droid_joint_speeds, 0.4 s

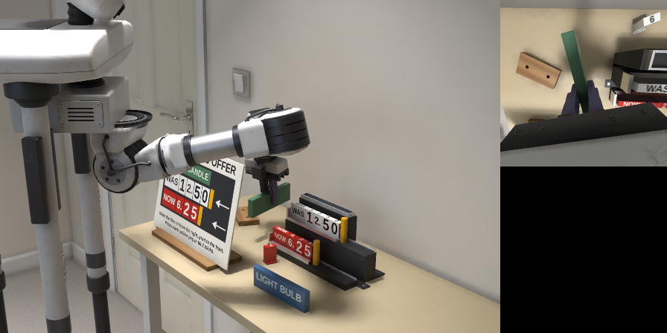R joints 15 105 -95 121 -88 72 53, 556 327 104, 10 13 -99, 80 -60 0, 15. Torso joints 674. Base. Camera 559 -1395 753, -3 95 -31, 100 3 0

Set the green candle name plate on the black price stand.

[0.27, 0.01, 0.25, -0.06, 0.27, 0.11, -1.05, 1.00, 0.000, 0.000, 0.000, 0.000]
